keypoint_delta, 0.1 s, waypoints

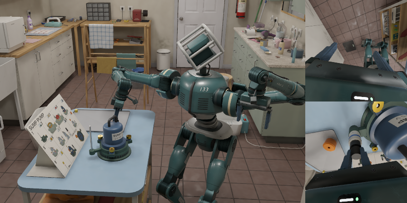R -209 776 1612, -28 96 0, 1 0 -100, 24. L 424 605 1215, 0 100 0, -80 0 59, 110. Base. Camera 924, 0 39 92, 100 0 0

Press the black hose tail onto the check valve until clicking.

R500500499500499518500501486 L500501500499500500499499500 B500500500
